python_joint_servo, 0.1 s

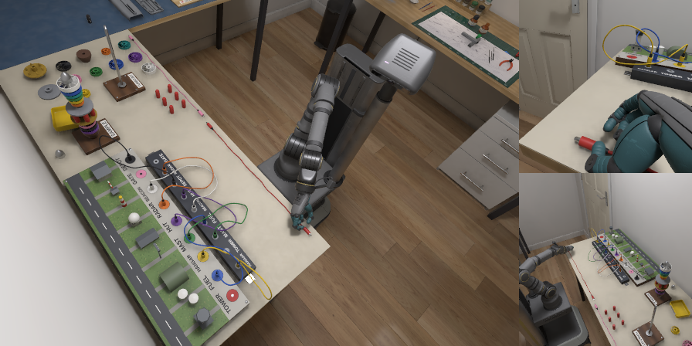R joints -26 -31 13 133 15 25 44, 319 274 21, 1 64 -77, 100 -1 0, 8, tips 15 25 91, 15 54 92, 5 36 62. Torso joints 231. Base. Camera 805 411 987, -43 -33 -84, -75 65 13
arm.servo_j([-0.453, -0.540, 0.225, 2.327, 0.263, 0.438, 0.766])
arm.gripper.move(0.008)
arm.move_thumb(0.015, 0.025, 0.091)
arm.move_index(0.015, 0.054, 0.092)
arm.move_middle(0.005, 0.036, 0.062)
torso.move(0.231)
base.move(0.000, 0.000, 0.000)

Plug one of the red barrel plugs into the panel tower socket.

arm.servo_j([-0.440, -0.501, 0.269, 2.355, 0.260, 0.364, 0.790])
arm.move_index(0.014, 0.054, 0.092)
arm.move_middle(0.004, 0.036, 0.062)
